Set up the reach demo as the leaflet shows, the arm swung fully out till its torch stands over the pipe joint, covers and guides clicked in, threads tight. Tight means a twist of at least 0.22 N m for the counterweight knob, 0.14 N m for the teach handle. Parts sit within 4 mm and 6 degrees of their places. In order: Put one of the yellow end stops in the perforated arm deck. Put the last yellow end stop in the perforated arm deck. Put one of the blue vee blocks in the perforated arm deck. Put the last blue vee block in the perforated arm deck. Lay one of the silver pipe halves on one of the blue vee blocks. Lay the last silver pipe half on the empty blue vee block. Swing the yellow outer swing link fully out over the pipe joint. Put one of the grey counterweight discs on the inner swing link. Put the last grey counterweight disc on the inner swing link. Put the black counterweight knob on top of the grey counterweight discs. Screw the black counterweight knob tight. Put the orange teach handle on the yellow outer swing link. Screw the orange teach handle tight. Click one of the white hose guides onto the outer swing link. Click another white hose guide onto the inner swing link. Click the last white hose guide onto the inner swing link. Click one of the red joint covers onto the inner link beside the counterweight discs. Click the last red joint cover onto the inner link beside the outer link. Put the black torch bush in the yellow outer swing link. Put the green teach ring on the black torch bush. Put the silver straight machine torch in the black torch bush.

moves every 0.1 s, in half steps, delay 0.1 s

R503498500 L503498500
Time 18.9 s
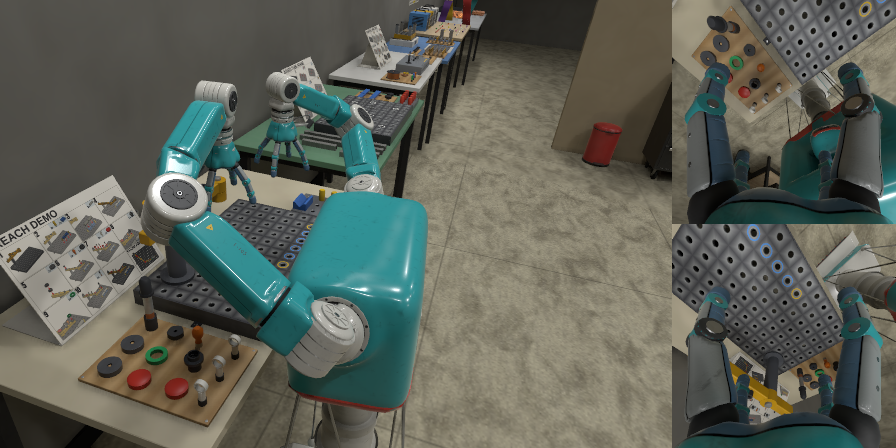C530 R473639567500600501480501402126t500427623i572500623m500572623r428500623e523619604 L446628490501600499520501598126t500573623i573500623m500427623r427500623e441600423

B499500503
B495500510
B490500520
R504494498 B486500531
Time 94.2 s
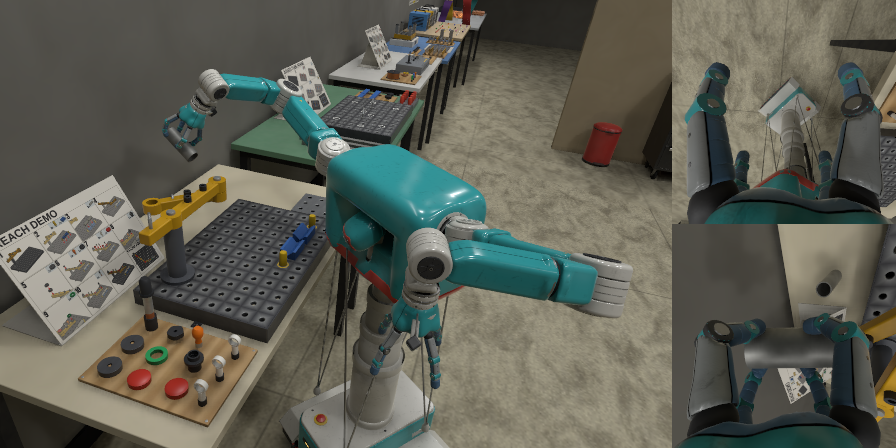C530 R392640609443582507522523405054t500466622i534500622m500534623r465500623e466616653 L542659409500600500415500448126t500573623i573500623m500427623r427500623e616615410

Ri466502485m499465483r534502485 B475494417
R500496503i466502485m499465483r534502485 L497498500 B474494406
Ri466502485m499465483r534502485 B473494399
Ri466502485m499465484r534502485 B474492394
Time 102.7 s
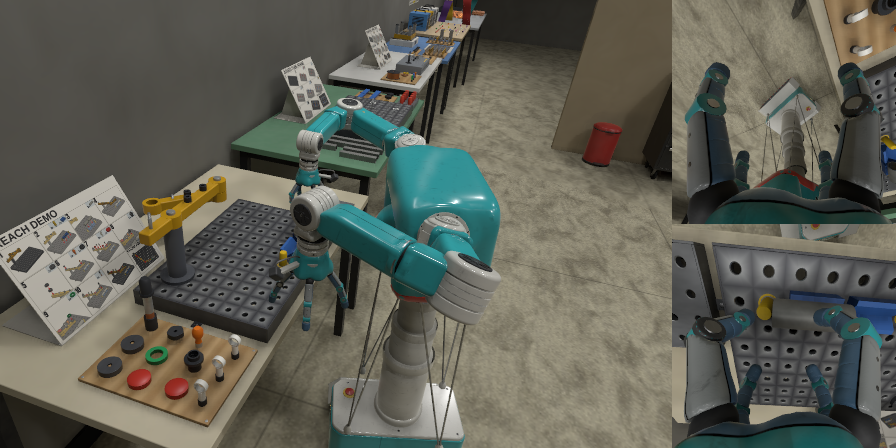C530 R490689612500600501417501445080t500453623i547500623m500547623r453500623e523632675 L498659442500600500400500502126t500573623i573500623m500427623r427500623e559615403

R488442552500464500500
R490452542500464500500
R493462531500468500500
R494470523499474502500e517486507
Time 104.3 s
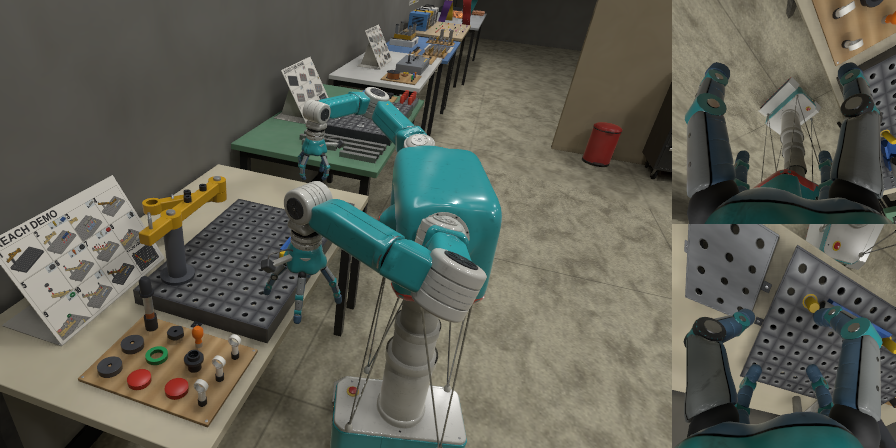C530 R496673633500600500438500421080t500453623i547500623m500547623r453500623e546625683 L494659447500600500400500509126t500573623i573500623m500427623r427500623e552615404

R500496503 B486497433
L503496500 B484495425
B483494417
R500498500 B482493408
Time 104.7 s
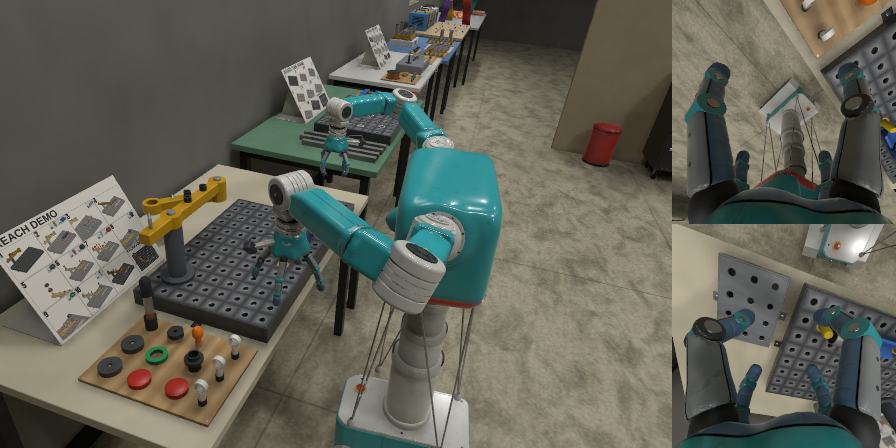C530 R515673643500600500427500431080t500453623i547500623m500547623r453500623e573625685 L486659460500600500403500524126t500573623i573500623m500427623r427500623e536615408

R502498501 L500498503 B481491401
B480490398
B480488392
R502496501 L500496500500502500500 B480486388
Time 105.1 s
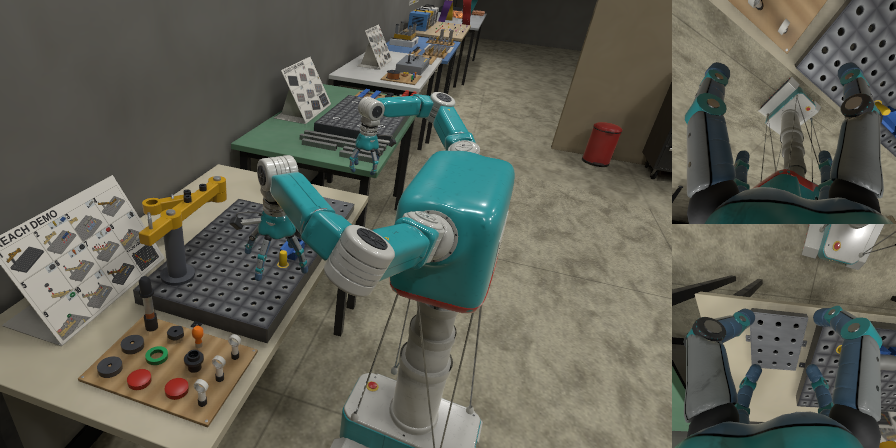C530 R544673652500600500415500448080t500453623i547500623m500547623r453500623e609625681 L477659479500600500410500543126t500573623i573500623m500427623r427500623e516615418

B481485388
B482483389
L500498500 B483481392
B485479395
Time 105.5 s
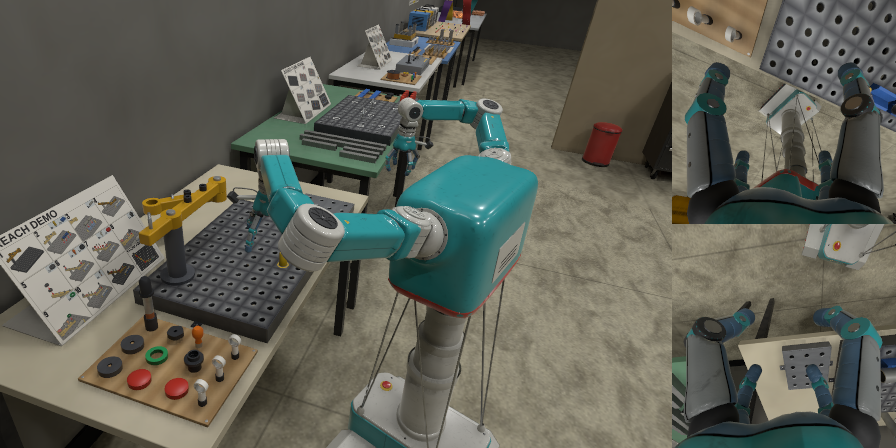C530 R578673655500600500405500469080t500453623i547500623m500547623r453500623e648625668 L472659503500600500423500564126t500573623i573500623m500427623r427500623e495615435

B487477401
B489476405
B491474411
B492473419
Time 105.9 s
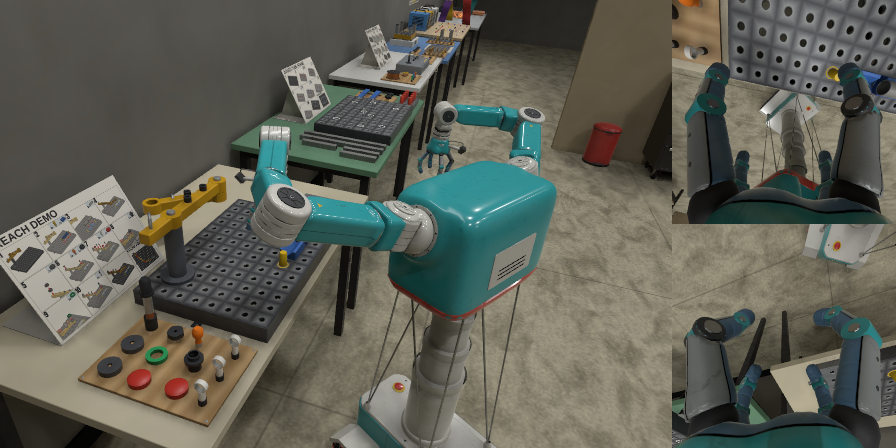C530 R607673652500600500401500489080t500453623i547500623m500547623r453500623e678625650 L472659524500600500438500578126t500573623i573500623m500427623r427500623e481615453

B493471430
R498498499 L501498496 B494470440
B496468451
R499498502 L500496500500498500500 B498467465
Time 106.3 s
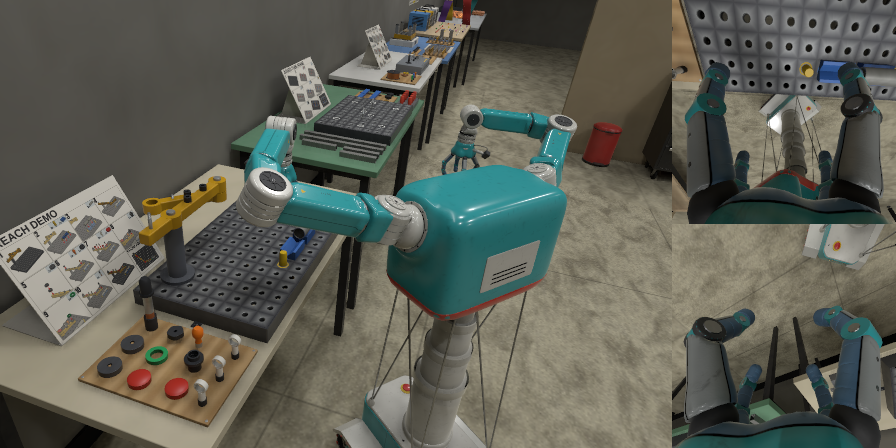C530 R627673647500600500400500505080t500453623i547500623m500547623r453500623e697625635 L474659541500600500451500587126t500573623i573500623m500427623r427500623e472615470

B500466479
R497496500 L500498497 B504465492
B513465498
R499498502 L500498500 B524465507
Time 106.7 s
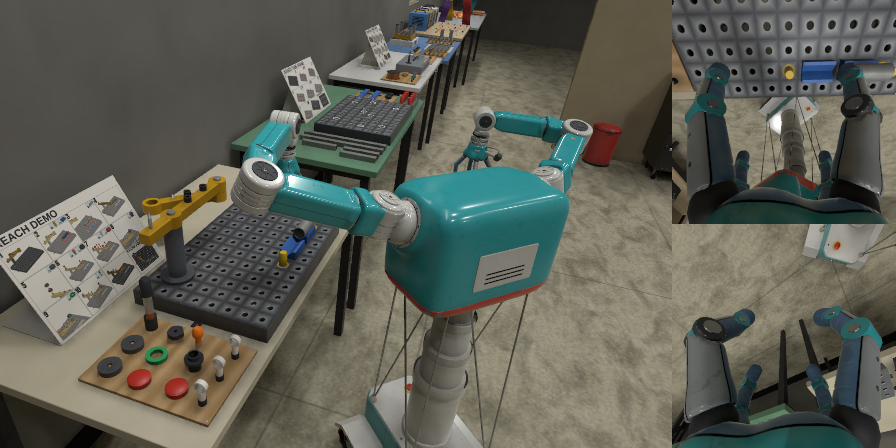C530 R637673645500600500401500514080t500453623i547500623m500547623r453500623e706625626 L475659554500600500458500591126t500573623i573500623m500427623r427500623e466615483

B533465507
B542466502
B551466498
B559466494
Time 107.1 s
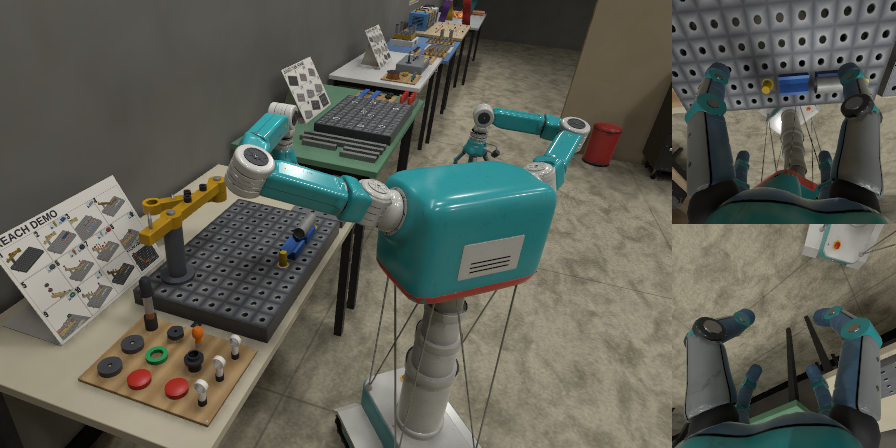C530 R637673656500600500402500519080t500453623i547500623m500547623r453500623e705625634 L471659572500600500463500593126t500573623i573500623m500427623r427500623e459615502

L499498504 B564467492
B567467490
B568467490
B568467491
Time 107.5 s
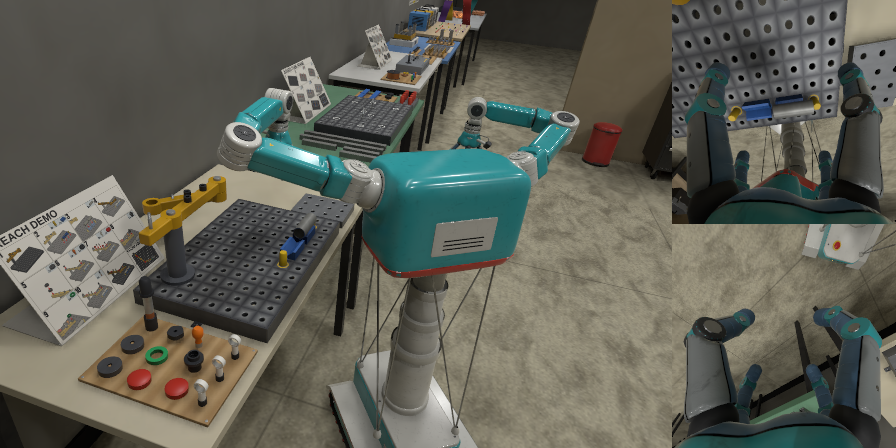C530 R637673678500600500404500527080t500453623i547500623m500547623r453500623e703625650 L465659608500600500471500596126t500573623i573500623m500427623r427500623e447615539

B566467492
B561467494
B554467497
B546467502
